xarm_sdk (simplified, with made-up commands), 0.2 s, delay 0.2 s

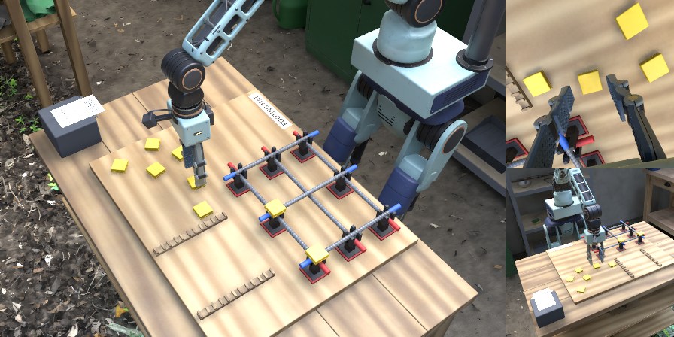R 620 -44 921, 0 1 -100, -14 -99 -1, 52. Base. Camera 1027 765 1893, -39 -55 -73, -82 57 0
arm.set_servo_cartesian([619.8, -44.2, 920.6, -179.7, 0.3, -7.9])
arm.set_gripper_position(321)
base.move(0.0, 0.0, 0.0)

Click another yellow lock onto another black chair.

arm.set_servo_cartesian([620.2, -44.2, 907.3, -179.7, 0.2, -7.9])
base.move(0.0, -0.1, 0.0)
